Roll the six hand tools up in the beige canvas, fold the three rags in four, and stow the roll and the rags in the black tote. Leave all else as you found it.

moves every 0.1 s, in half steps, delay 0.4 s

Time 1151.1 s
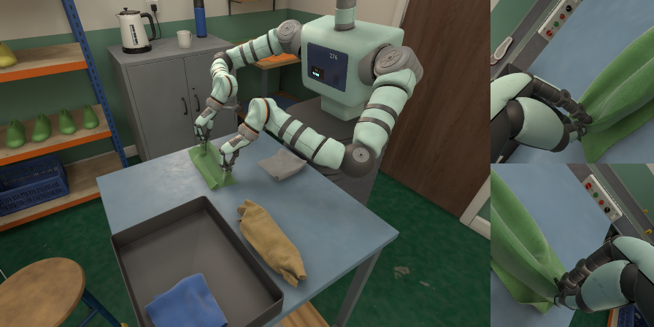C537 R458632461496600497419495441000t512534605i520541605m504538605e472591551 L483630418495600498588505547000t513460602i523456605m503456604e568604391

hold
Ri496489495
R500494500 L500494500
R496488495 L497490498
R491480492e494484491 L493482493
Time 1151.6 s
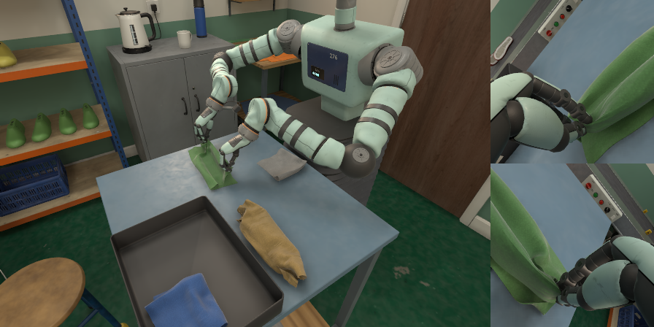C537 R458632461496600497419495441000t510536605i517541605m504539606e472591551 L483630418495600498588505547000t513460602i523456605m503456604e568604391

R487474490i495491496 L487476490
R482470487 L484472488
R481468486 L482472487
R479468485 L481474486
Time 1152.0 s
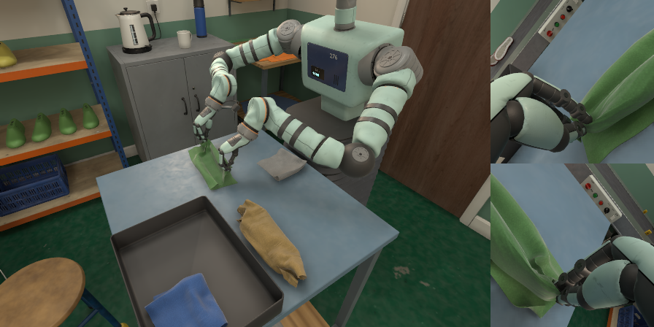C537 R457630460496600497419495441000t511537605i522539605m504539606e471590550 L482629418495600498588505547000t513460602i523456605m503456604e568603391

R477474483 L479476485
R476478482 L476478482
R474480481 L474482481
R472482480 L472486480
